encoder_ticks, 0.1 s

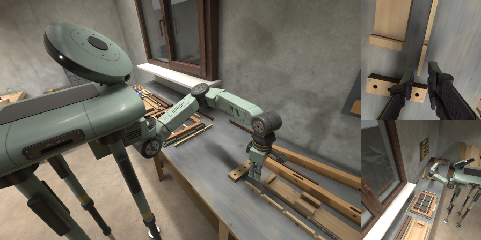R joints -6 110 86 104 69 90 -22, 544 -357 101, -1 1 -100, -97 -24 0, 21. Torso joints 564. Base. Camera 89 -610 672, 41 75 -52, 84 -53 -12
1976,3304,3021,3228,2829,3070,1799,21,564,0,0,2048

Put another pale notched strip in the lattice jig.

2093,3292,3050,3110,2849,3081,1871,21,564,0,0,2048
